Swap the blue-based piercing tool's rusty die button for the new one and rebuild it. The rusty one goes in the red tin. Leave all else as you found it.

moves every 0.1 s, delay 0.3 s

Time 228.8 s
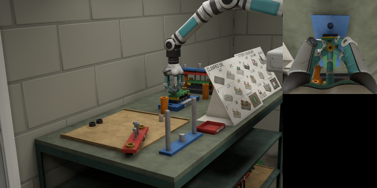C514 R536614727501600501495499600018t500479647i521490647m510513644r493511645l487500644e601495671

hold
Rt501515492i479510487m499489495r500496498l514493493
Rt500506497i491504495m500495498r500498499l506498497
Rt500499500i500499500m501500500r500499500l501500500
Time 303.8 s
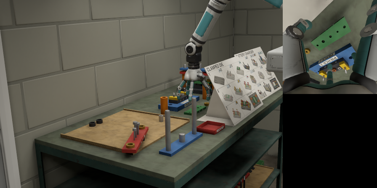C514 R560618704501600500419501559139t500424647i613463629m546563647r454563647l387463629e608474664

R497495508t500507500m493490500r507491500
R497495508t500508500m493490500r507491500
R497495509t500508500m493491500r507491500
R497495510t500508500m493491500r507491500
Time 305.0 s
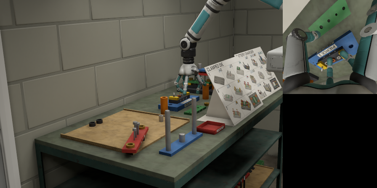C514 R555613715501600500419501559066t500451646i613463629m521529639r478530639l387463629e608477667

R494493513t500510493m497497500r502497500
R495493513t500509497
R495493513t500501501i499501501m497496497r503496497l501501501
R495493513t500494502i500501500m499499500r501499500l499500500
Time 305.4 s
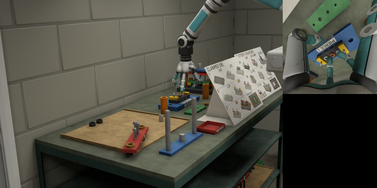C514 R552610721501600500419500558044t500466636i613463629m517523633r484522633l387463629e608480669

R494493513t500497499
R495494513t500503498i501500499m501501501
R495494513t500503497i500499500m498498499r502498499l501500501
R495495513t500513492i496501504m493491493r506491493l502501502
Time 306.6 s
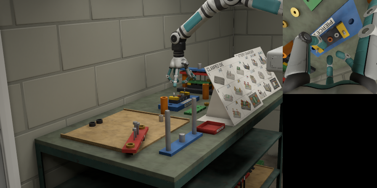C514 R544607737500600500418500558033t500475633i610464632m515520632r485519632l387464629e606492675

R501506500
R501505500
R501504500
R501503500
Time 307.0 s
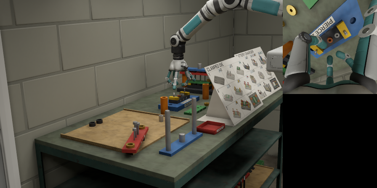C514 R544611738500600500418500558034t500475633i611464631m515520632r485520632l387464629e606496676

R501502500
R501502499
hold
hold
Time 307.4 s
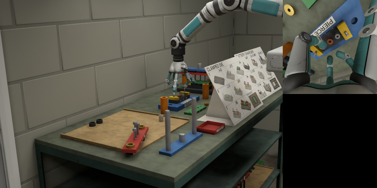C514 R544614738500600500418500558034t500475633i611464631m515520632r485520632l387464629e605497676

R501499500
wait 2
R501504500
R501510500499501501500
R501514499
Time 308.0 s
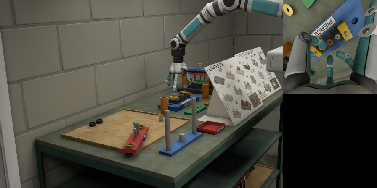C514 R544614738500600500418500558034t500475633i611464631m515520632r485520632l387464629e605498676

R501515500
R501515500
R502515499
R501513500
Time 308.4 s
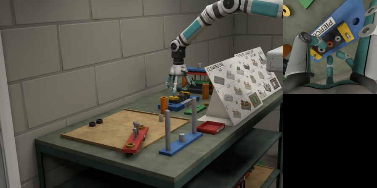C514 R544618738500600499419500559034t500475633i611464631m515520632r485520632l387464629e605501677

R501512500
R501507499
hold
hold
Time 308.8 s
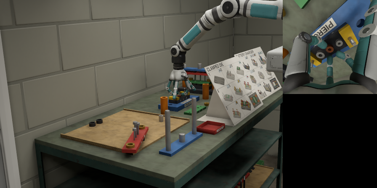C514 R544625738500600499419500559034t500475633i611464631m515520632r485520632l387464629e604506678

hold
R501499500t500501500m499500500r500499500
Rt500505500m497497500r503496500
Rt500505500m496494500r505494500
Rt500505500m498496500r503496500
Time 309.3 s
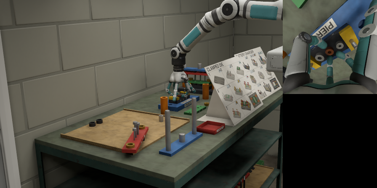C514 R543627738500600499419500559034t500475633i611464631m515520632r485520632l387464629e604508678

Rt500505500m497496500r503496500
Rt500504500m497496500r502496500
Rt500501499i501500499m499499499r501499499l501500500
Rt500507493i499500500m496494494r505494494l504501503
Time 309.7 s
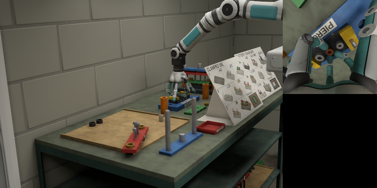C514 R543627738500600499419500559023t500481633i611464631m512516632r489515633l387464629e604508678

Rt500515486i497501503m492489488r509488487l506502505
Rt500519483i495502504m490486486r511485485l506502505
Ri495502504r510485486l506502505
Rt500519484i495502504m489486487r511484485l506502505
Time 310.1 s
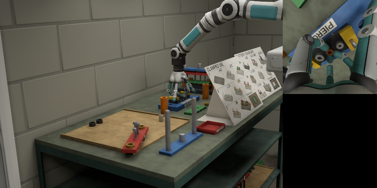C514 R544627738500600499419500559017t500483631i609464633m510513631r491514631l390464631e604508678

Ri494502504l506502504
Ri494502504l506502504
Ri495502503l507502504
Ri494502503l507502504
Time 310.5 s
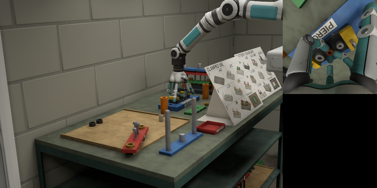C514 R544627738500600499419500559017t500484631i603466637m510513631r491514631l397467637e604508678

Ri495502503l507502504
R501498500i494502503l505502503
R501493500i495502503l505502503
R501485500
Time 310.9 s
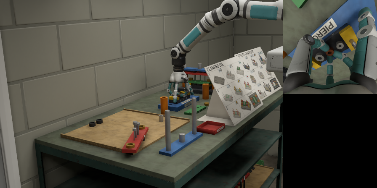C514 R544627738500600499419500559017t500484631i596469642m509513631r491514632l405469642e604508678

R501477499500499500500
R500472498500498500500
R497467493500496500500
R492462486500494500500
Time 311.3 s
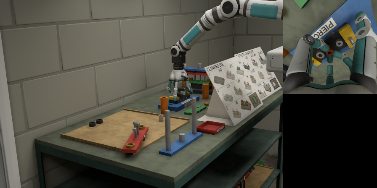C514 R544623738500600499419500559017t500484631i590471645m509513631r491514632l410471645e604506678

R486461476500493500500
R481465468500491500500
R481470462500490500500
R484474458500489499500
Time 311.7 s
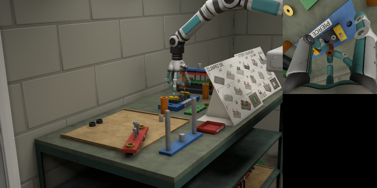C514 R541609734499600500415500553017t500484631i590471645m509513631r491514632l410471645e605495674

R491479453500488499500
R498485450499488500500
R506492449499488500500
R510497448499487500500
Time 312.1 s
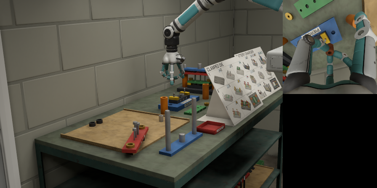C514 R533597717500600500408500539017t500484631i590471645m509513631r491514632l411471645e603482665

R512499448499486500500m490485486r511483484
R512499449500486500500
R512499449500486500500
R512498449499486500500
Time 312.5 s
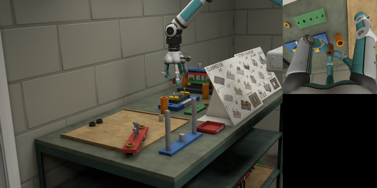C514 R535594694500600500402500520017t500484631i590471645m509513631r491514632l411471645e604470654

R513498449499486500500
R513499449499486500500
R513500449500486500500
R514501449500487500500
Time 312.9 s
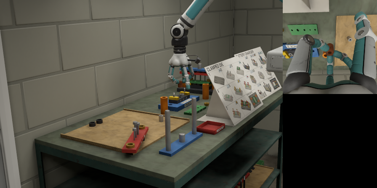C514 R540594671500600500400500499017t500484631i590471645m509513631r491514632l411471645e607461643

R518505451499488500500
R524510456499488500500
R530517463499488500500
R534523469499489500500
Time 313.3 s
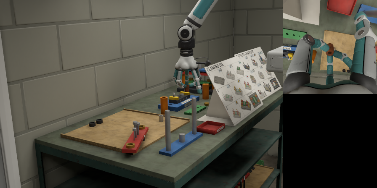C514 R546595649500600500402500478017t500484631i590471645m509513631r491514632l411471645e609454632

R534529475500490500500
R533532479500491500500
R525532485500493500500
R515530492500495500500
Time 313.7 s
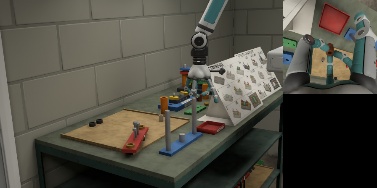C514 R558603633500600500408500461017t500484631i590471645m509513631r491514632l411471645e610452625

R507525497499497500500
R504518499499498500500
R502509500
Rt500518484m490485487r510482483
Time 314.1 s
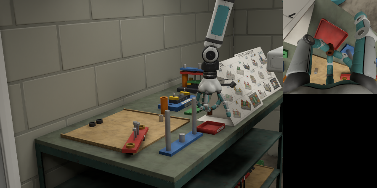C514 R567618628500600500412500453017t500484631i590471645m509513631r491514632l411471645e603458623

hold
hold
hold
hold
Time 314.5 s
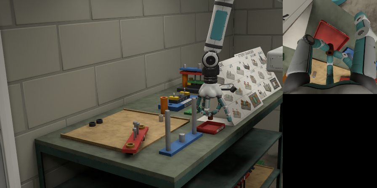C514 R568621627500600499413500451017t500484631i590471645m509513631r491513632l411471645e600462624

hold
R501499501
hold
R502499501
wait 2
R502504500t500518485m491486488r510483484
R503510500501500500500
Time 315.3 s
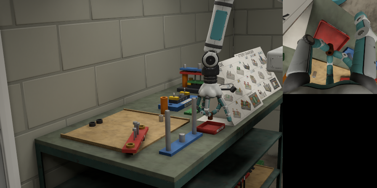C514 R568621628500600499413500452017t500484631i590471645m509513631r490513632l411471645e600462624

R503513500
R502512500
R501512500500500501500
R501512500
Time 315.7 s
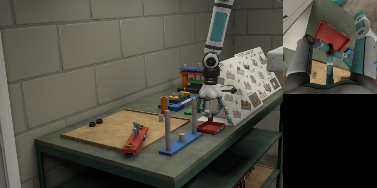C514 R568624628500600500412500452017t500484632i590471645m509513631r490513632l411471645e598464624

R501512500
R501510500t500517485
R502505500
hold
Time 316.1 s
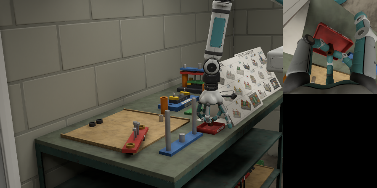C514 R568630628500600500412500452017t500484632i590471645m509513631r490513632l411471645e594468624

hold
Rt500509494m495493495r505491493
R501500501t500500499m500499500r500499500
Rt500499500m500501500r500501500
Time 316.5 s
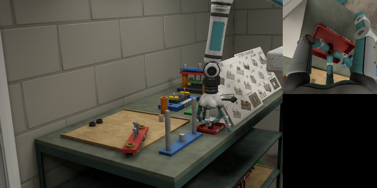C514 R568633628500600500412500452017t500484632i590471645m509513631r490513632l411471645e593471625

Rt500499500m501501500
Rt500499500r499501500
Rm501501500r499501500
R501499500t500495500i501499499m503504500r497504500l498499499
Rt500493500i512496493m504506500r496505500l488496493
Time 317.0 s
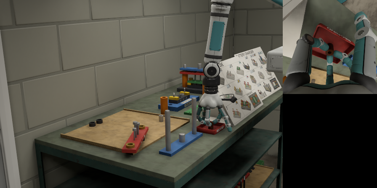C514 R568633628500600500412500452020t500482632i590471645m510514632r490514632l411471645e593471625

Rt500495500i516495490l487496492
Ri517494488m502502501l487496492
Rl489496492
Rt500500501i508497493l491497493
Rl493497494
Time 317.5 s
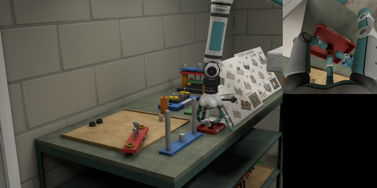C514 R568633628500600500412500452032t500475632i599468640m513519632r486519632l402468640e593471625

Rl495498496
hold
R502495500i501500499
R502487500
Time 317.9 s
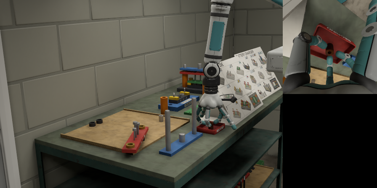C514 R568633628500600500412500452033t500475633i611464631m514520633r485520632l390464632e593471625

R501480500500501500500
R501475501500502500500
R498470502500504500500
R494464504500508500500l499500499
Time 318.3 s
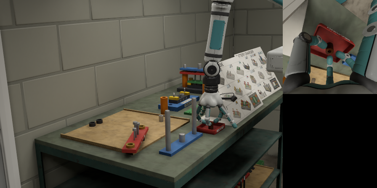C514 R568631628500600500412500452033t500475633i612464629m514519633r485520632l388463630e594469624

R486461508500512500500
R478461513500515500500
R473463517500517500500
R472466517500518500500l498499498
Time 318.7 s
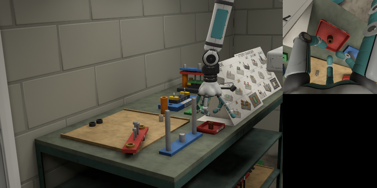C514 R567618628500600500409500458033t500475633i612463629m514519633r485520632l388464630e602459624

R471471517500518500500
R470477517500518500500
R469486518500518500500
R467493519500518500500
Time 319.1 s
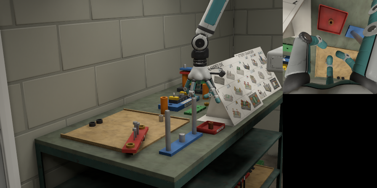C514 R555602635500600500402500482033t500475633i613463629m514519633r485520632l389464631e609453625

R466500520500518500500
R466506520500518500500
R467513519500518501500
R467519519500518501500
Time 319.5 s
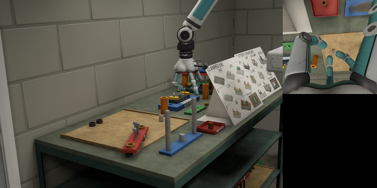C514 R541595643500600500400500509033t500475633i613464629m514519633r485520632l387463629e607456628

R468525519500517501500
R470531518500517501500
R476534514500515501500
R486533509501511501500
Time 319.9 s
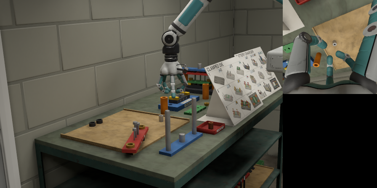C514 R525601651501600500407501536033t500475633i613464629m514519633r485520632l387463629e597467633

R494528504501507501500
R499520501
R501512500500501501500
hold
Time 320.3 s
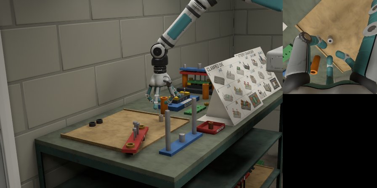C514 R514615657501600500417501556033t500475633i613464629m514519633r485520632l387463629e588484637

hold
hold
hold
R502505502
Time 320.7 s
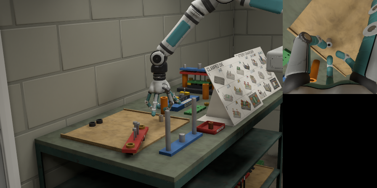C514 R514622657500600500419500559033t500475633i613464629m514519633r485520632l387463629e586489637

R503511503500499500500
R503515502
R502515500
R501513500
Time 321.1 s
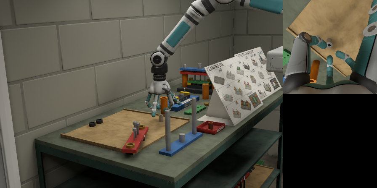C514 R514624658500600500419500558033t500475633i613464629m514519633r485520632l387463629e586489638

R501511500
R502506500
hold
hold
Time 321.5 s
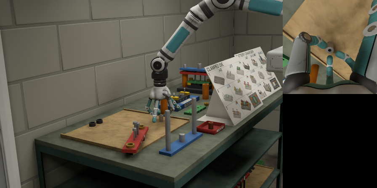C514 R514630658500600500418500558033t500475633i613464629m514519633r485520632l387463629e584494638

hold
Rt500504500m498497500r502498500
Rt500505500m497496500r504495500
Rt500505500m497496500r503496500
Rt500505500m497496500r503496500
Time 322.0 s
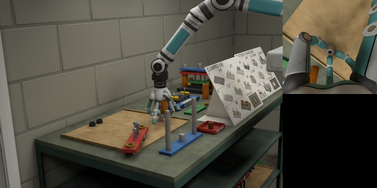C514 R514631658500600500418500558033t500475633i613464629m514519633r485520632l387463629e584496638

Rt500505500m497496500r503496500
Rt500502498m498498499r501498499l501500500
Rt500509492i497501503m494492493r505493494l503501502
Rt500516485i495502505m490487486r509487487l505502505
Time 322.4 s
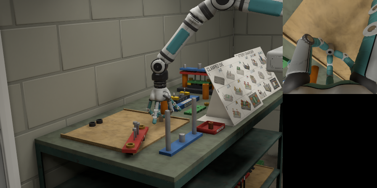C514 R514631658500600500418500558021t500482633i613464629m511515633r489515632l387463629e584496638

Rt500519483i494502505m489485484r511485485l505502505
R501499500t500519484i494502505m489484485r511485486l505502504
Ri494502505l505502504
Ri494502505l504501503
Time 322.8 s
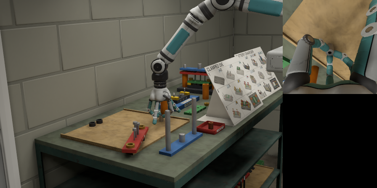C514 R514631658500600500418500558017t500484631i610465632m509513631r490513631l393465634e584496638

Ri494502504
Ri494502504
Ri495501503
R501494501i494502503l501500500
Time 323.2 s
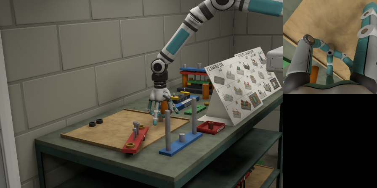C514 R514631658500600500418500558017t500484631i602467638m509514632r490513631l399467640e584496638

R501487501
R502477500t500518484i496501502
R502467500i495502502m490484485l504502502
R503460504l506502503
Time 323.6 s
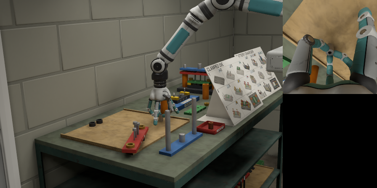C514 R514630658500600500418500558017t500484631i595469642m509514632r490513631l401467640e584495638

R506456512
R510461524l506502503
R515474537
R519487546
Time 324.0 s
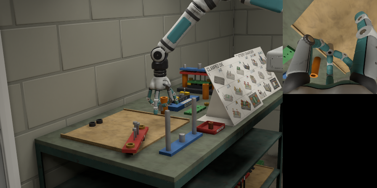C514 R515616659500600500418500558017t500484631i590471645m510513632r490513631l405469642e587486638

R519494550
R520498550
R520500549
R520499549
